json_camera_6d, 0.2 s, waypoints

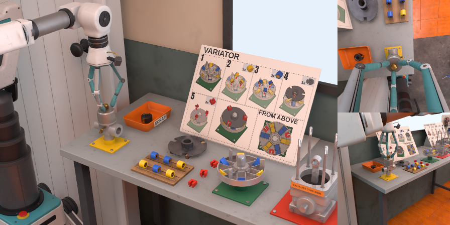R -202 -25 1794, 5 88 47, -95 19 -26, 30, tips 0 -21 199, 19 11 200, -18 10 200. Camera 952, -5 -88 -47
{"arm": {"position": [-0.202, -0.025, 1.794], "rotation": [0.313, 0.434, -0.845, -0.949, 0.185, -0.256], "gripper": 0.030, "thumb": [0.000, -0.021, 0.199], "index": [0.019, 0.011, 0.200], "middle": [-0.018, 0.010, 0.200]}}

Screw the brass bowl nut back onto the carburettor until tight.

{"arm": {"position": [-0.202, -0.024, 1.793], "rotation": [0.336, 0.430, -0.838, -0.941, 0.195, -0.276], "gripper": 0.029, "thumb": [0.000, -0.021, 0.199], "index": [0.019, 0.011, 0.200], "middle": [-0.019, 0.010, 0.200]}}
